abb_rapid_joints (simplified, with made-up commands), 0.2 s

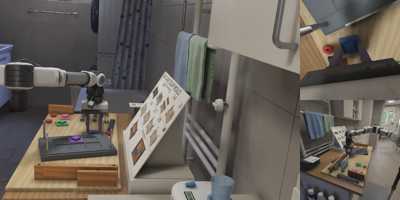R joints 53 100 -96 106 -82 81 -42, 729 0 42, 0 0 -100, -100 -7 0, 43. Torso joints 617. Camera 760 -1424 552, 14 96 -25, 99 -13 7
MoveAbsJ [52.8,100.1,-96.4,106.2,-81.9,81.0,-41.9], v10, fine, tool0;
g_MoveTo 43.1;
Set_torso [616.6];

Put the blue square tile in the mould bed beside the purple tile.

MoveAbsJ [52.7,99.5,-97.2,106.2,-82.7,80.4,-41.8], v50, fine, tool0;
